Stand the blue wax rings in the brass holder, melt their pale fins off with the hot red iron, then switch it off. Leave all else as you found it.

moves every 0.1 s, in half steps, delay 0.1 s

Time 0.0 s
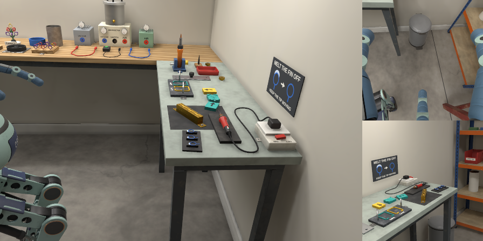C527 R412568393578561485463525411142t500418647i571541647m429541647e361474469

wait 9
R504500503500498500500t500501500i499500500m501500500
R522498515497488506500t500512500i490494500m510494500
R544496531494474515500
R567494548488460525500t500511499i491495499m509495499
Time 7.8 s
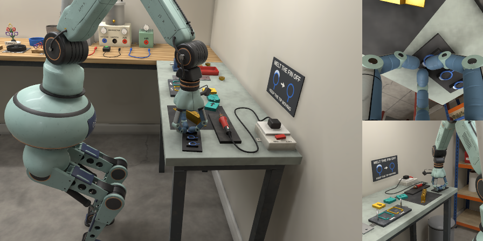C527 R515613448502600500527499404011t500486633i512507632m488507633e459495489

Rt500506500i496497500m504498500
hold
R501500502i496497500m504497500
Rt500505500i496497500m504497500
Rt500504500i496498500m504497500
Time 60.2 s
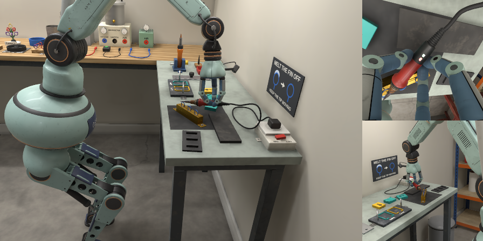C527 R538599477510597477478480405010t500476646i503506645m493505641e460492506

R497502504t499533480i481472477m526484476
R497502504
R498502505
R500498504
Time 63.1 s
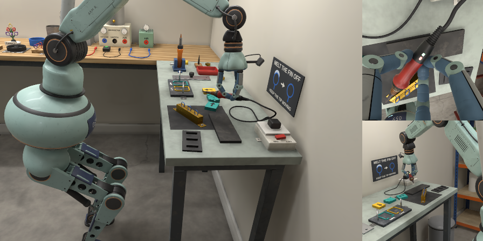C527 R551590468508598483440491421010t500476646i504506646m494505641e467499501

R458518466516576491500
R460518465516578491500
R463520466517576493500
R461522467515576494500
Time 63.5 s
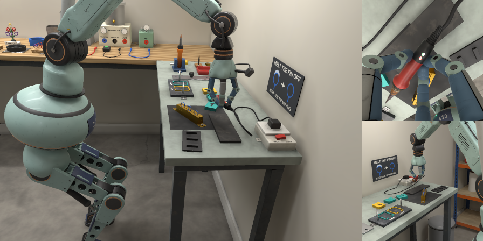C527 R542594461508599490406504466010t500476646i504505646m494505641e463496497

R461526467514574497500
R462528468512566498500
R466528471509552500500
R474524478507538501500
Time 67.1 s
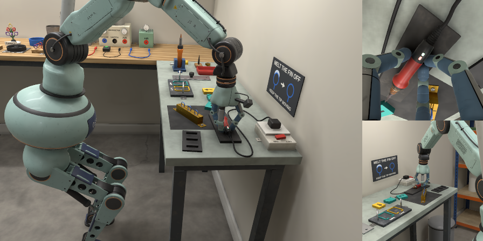C527 R545610452508600499401508485020t500471646i508508646m489507642e471508488

Rt500501501i518507500
Rt500506501i513505500m495503502
Rt500506500i508503500m497502501
R500498500m496502501
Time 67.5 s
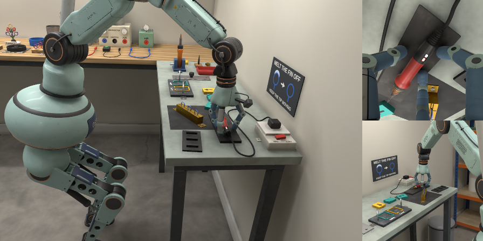C527 R545610452508600499401508485047t500468647i531517646m477514646e471508488

R500494500i497498500
R500484500i494497501
R500474500i493497500m499500500
R500466500i495498500m500499500
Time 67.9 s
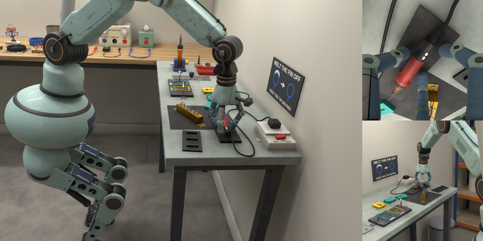C527 R545608452508600499401508485048t500470646i531517646m474515647e471507488

R500460500
R509454495498492496500m501500500
R525448487497478486500
R546450475492462477500
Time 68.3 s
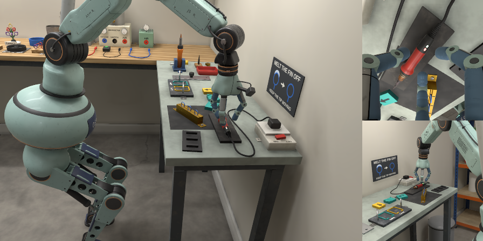C527 R546599451509600499402509483044t500470646i526515646m474515647e469504489

R563456465488446470500
R573468462483438468500
R573480462478440469500
R569494464478446473500
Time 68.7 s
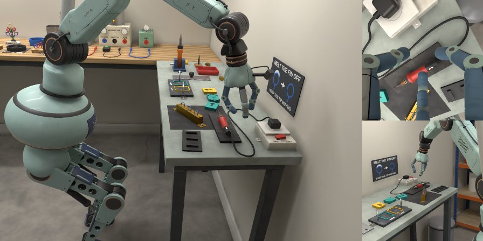C527 R561589444532595498423525442044t500470646i526515646m474515647e469506486

R563508465480456479500
R549520473484468484500
R536524483490478490500
R520520491494488494500
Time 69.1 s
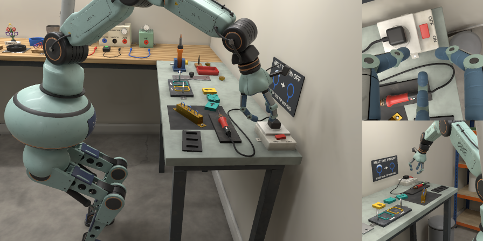C527 R573590437545589497446525419044t500470646i526515646m474515647e472512482

hold
hold
hold
hold
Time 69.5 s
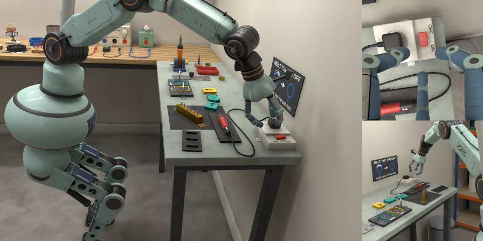C527 R576593436547588498451524416044t500470646i526515646m474515647e474515480

R520502498t500511500i490495500m510494500
R542504498t500512500
R552508499t500511500i490495500m510494500
R552508499t500508497i490494496m510494495
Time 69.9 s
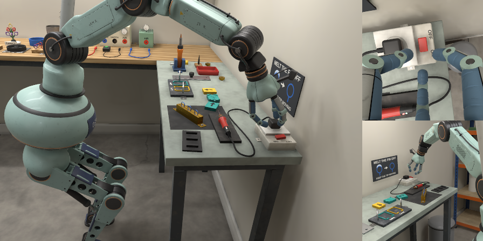C527 R580593436547588498451524416029t500478647i520512647m480512647e477519479

R549512498t500502500i497498500m502498500
R544520497t500507497i491494495m510494495
R529526498t500497502i503501502m497502502
R513528500500500500500t500505498i493496497m507496497
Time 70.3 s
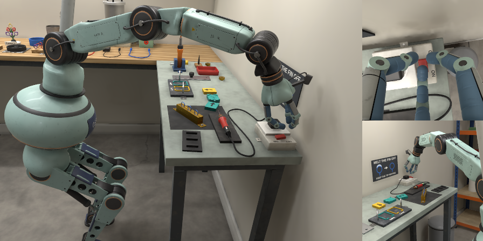C527 R591597435547588497451524416009t500486645i510506644m490506644e485540476

R504522500t500496502i505503503m495503503
R502520499t500498501
R500516500
R500518500
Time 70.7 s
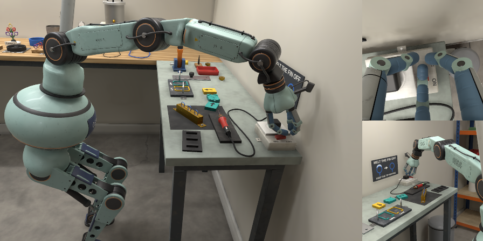C527 R592601435547588497451524416013t500484646i512507646m488507645e485543475

R500520500m496503502
R500522500m495503502
R502522499m492505503
Rm489506505
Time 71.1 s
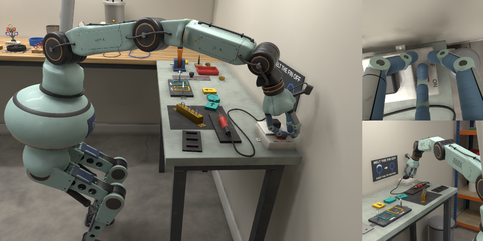C527 R592603435547588497451523416012t500483646i515508647m492504643e485543476

R504518500m487508506
R504516500m485509507
R503506501m483510508
R502492499m482511508
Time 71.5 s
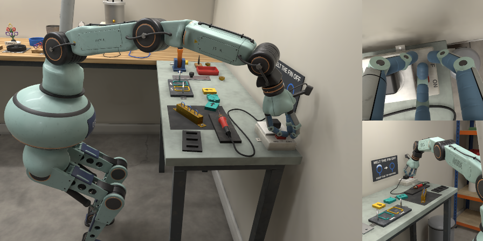C527 R592603435547588497451523416012t500483646i515508647m493504642e485543476

R502478499m481511507
R499466498m484509505
R499458498
R500458500m504498499
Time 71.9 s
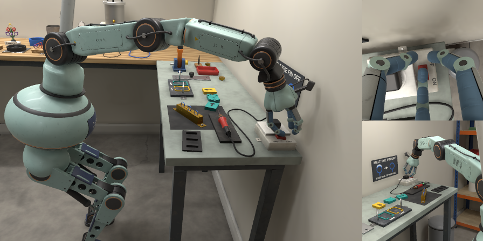C527 R592599435547588497451523416025t500483646i515508647m477514650e485542475

R500474500m510494497
R500492500m511493496
hold
hold
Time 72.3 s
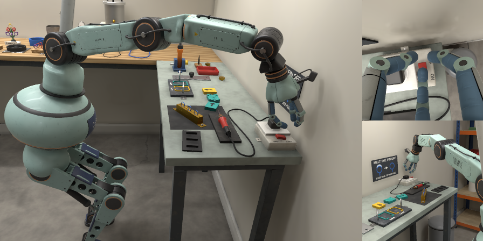C527 R592593435547588497451524416020t500483647i515508647m483510648e485542475

R490488499t500488500i510506500m491505499
R478476498t500476500i521512500m480512500
R464468497t500476500i521512500m479512500
R451470497
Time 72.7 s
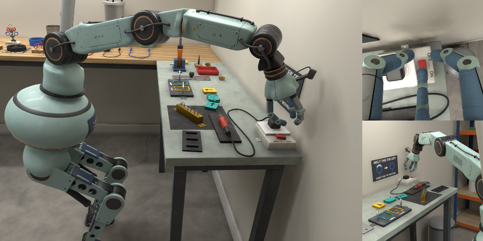C527 R590590435547588497451524416037t500472647i523513647m477513647e483536476

R440470499
R433474498
R429478500
R431480499
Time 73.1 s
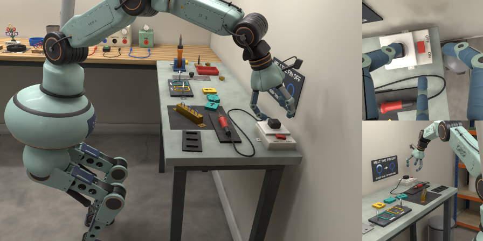C527 R578584435547588497451524416070t500457647i537521647m463521647e474515480

R445486500
R459492500
R477496499
hold
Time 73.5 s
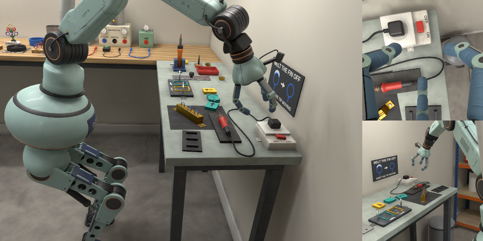C527 R565581435547588497451524416070t500457647i537521647m463521647e465503483

hold
hold
hold
hold
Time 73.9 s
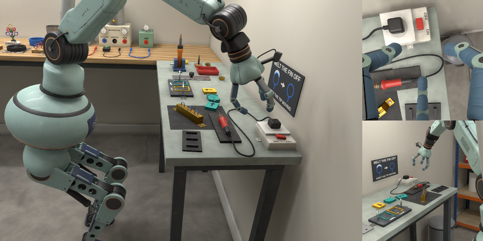C527 R564581435547588498451524416070t500457647i537521647m463521647e465503483

hold
hold
hold
hold
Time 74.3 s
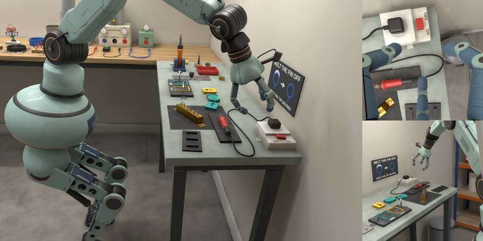C527 R564580435547588498451524416070t500457647i537521647m463521647e465503483

hold
hold
hold
hold
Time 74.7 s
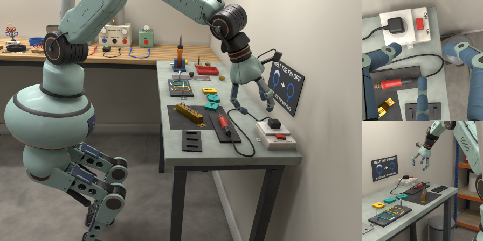C527 R564580435547588498451524416070t500457647i537521647m463521647e465503483

done
